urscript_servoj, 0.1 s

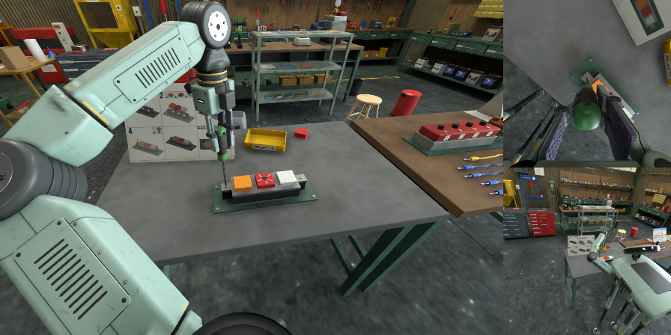R joints -55 112 66 94 64 111 -99, 680 22 221, -1 0 -100, 76 -65 0, 31. Torso joints 617. Base. Head -7 40. Camera 241 -10 496, 76 -9 -64, -11 -99 0
servoj([-0.9622, 1.9558, 1.1432, 1.6441, 1.1155, 1.9377, -1.7203])
rq_move(189)
set_torso([0.617])
set_base([0.000, 0.000, 0.0000])
set_head([-0.1146, 0.6998])

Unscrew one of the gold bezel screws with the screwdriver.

servoj([-0.9510, 1.9484, 1.1381, 1.6417, 1.1270, 1.9512, -1.1943])
rq_move(198)
